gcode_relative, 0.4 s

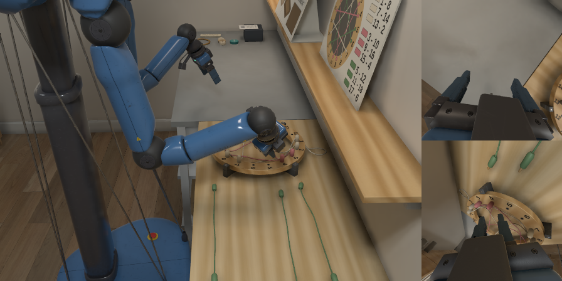R 524 -143 877, 35 53 -78, -76 -33 -56, 28. L 387 403 904, 42 19 -89, 37 -93 -3, 94. Base. Camera 215 -1175 1578, 9 84 -53, 99 -12 -2

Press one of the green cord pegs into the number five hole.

T1 G91 G1 X2.6 Y-66.5 Z-24.8 A13.6 B20.5 C-11.6 S27.8
